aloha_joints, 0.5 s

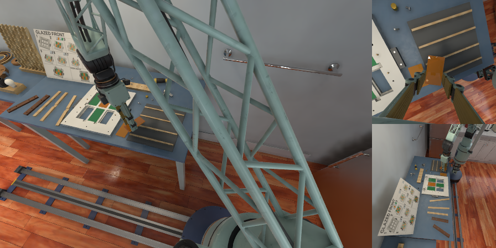R joints -57 43 102 3 44 85, 413 613 939, -12 -12 -98, -50 -85 17, 55. Torso joints 164. Base. Camera 50 227 1581, 55 13 -82, 24 -97 0
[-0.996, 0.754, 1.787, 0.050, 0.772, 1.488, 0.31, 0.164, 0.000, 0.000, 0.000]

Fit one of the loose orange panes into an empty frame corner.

[-1.091, 0.875, 1.480, -0.035, 0.910, 1.275, 0.28, 0.164, 0.000, 0.000, 0.000]
